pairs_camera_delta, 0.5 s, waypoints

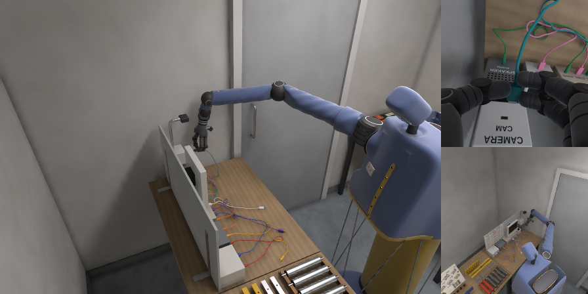R -148 17 2083, -19 91 36, 51 41 -76, 8, tips 0 -16 159, 15 12 160, -15 16 161. Base. Camera 1389, -3 -83 -56

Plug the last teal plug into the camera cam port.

position x=-42 y=+15 z=-8 rotation rx=+0.8 ry=+0.5 rz=+1.1 grip=-8 thumb thumb_x=+0 thumb_y=+16 thumb_z=-10 index index_x=+0 index_y=-11 index_z=-6 middle middle_x=+0 middle_y=-16 middle_z=-8 | base forward=+0 left=+0 turn_left=-0.1
